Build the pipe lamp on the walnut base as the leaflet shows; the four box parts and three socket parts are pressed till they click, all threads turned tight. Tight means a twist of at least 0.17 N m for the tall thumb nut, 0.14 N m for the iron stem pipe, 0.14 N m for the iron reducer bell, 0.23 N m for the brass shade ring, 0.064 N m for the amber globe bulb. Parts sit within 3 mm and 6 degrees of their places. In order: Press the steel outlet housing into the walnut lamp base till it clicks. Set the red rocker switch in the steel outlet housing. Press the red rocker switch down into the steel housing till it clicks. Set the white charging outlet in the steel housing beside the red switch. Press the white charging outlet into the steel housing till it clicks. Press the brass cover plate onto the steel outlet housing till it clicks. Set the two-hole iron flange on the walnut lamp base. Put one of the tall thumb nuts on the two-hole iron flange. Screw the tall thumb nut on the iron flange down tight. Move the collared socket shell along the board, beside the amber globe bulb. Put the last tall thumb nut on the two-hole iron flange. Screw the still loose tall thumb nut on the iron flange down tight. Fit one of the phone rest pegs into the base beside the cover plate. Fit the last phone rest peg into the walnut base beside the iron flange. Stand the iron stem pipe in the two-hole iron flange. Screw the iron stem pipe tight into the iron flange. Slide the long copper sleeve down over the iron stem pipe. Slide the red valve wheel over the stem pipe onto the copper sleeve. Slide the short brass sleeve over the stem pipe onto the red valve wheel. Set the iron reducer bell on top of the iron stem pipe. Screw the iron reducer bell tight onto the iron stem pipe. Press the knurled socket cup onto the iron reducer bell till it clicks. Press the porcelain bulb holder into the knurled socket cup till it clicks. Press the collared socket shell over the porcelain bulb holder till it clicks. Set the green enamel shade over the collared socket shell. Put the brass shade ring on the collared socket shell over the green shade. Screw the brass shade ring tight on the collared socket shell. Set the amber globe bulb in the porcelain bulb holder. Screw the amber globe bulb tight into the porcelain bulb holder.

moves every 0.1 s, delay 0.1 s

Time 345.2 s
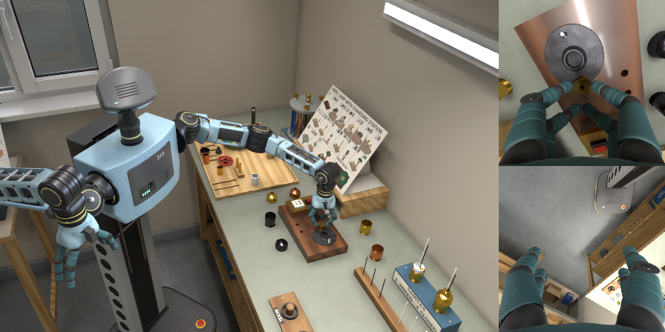C536 R409687411500600500550500586112t519434631i519566631m481566631r481434631e340653438 L568775536500600500401500486026t519521631i519479631m481491627r481510628e509715585

L489499495500429499500i500499500m500493502r500507502
L491499493500428500500m500491503r500509503
L492499492500428500500i500501500m500491503r500509503
L495499490500427500500m500493502
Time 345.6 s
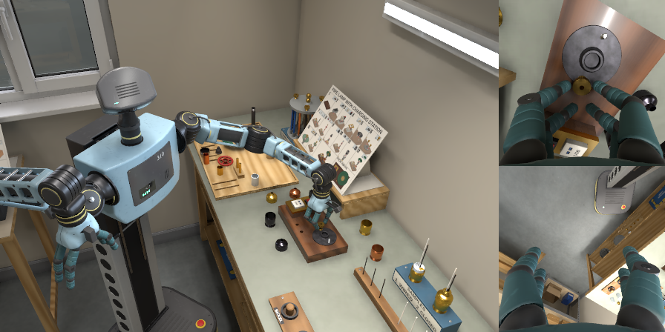C536 R409687411500600500550500586112t519434631i519566631m481566631r481434631e340653438 L565775535500600500434500425029t519523631i519477631m481485629r481515629e508716586

L496500489500427500500r500504501
L499499489500427499500
L501499490500428499500
L503499490500428499500
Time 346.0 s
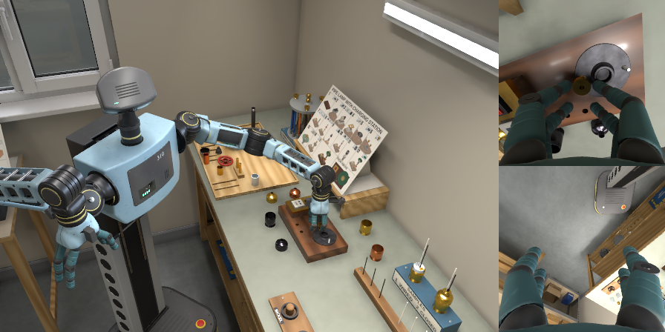C536 R409687411500600500550500586112t519434631i519566631m481566631r481434631e340653438 L564774531500600500521500402028t519523631i519478631m481479631r481521631e508718583

L505499491500428500500r500501500
L507500493500428500500
L509499495500428500500
L510499497500428499500e500504483
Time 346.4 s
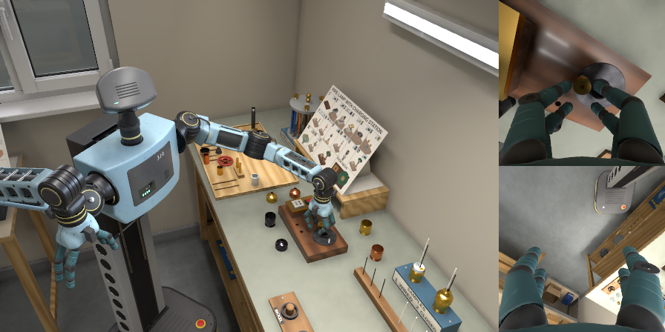C536 R409687411500600500550500586112t519434631i519566631m481566631r481434631e340653438 L566774528500600500586500449028t519523631i519478631m481478631r481522631e508719577

L510499499500428499500
L510500502500428499500
L510500504500428500500
L509499506500428500500
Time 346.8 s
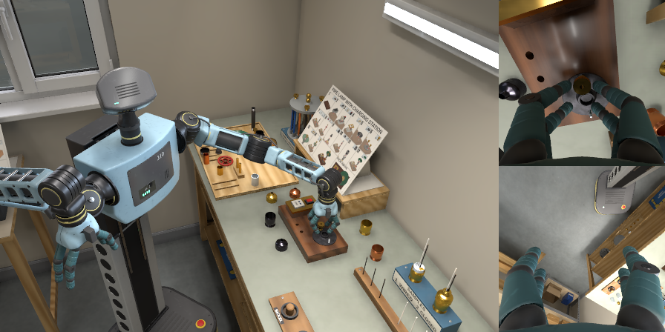C536 R409687411500600500550500586112t519434631i519566631m481566631r481434631e340653438 L570774528500600500596500529028t519523631i519478631m481478631r481522631e508720573

L508499508500428500500
L506499510500428499500
L504499511500428499500
L501500512500428499500
